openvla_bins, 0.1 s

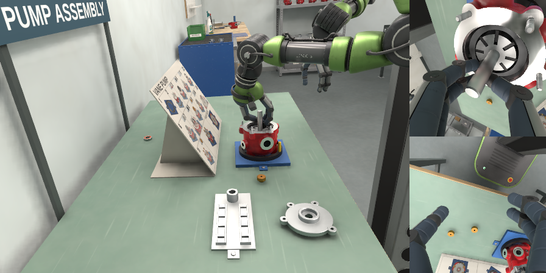R 393 -188 1101, 8 91 41, 31 37 -88, 82, tips 0 -51 145, 12 49 146, -12 49 146. L 182 -52 946, 50 66 56, -86 37 34, 0, tips 0 6 145, 12 -7 146, -12 -4 145. Base. Camera 1319, -9 -91 -41

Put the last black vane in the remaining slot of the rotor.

128 128 128 128 128 128 168 128 128 128 128 128 128 128 128 128 128 128 128 128 128 128 0 128 128 128 128 128 128 128 128 128 128 128 128
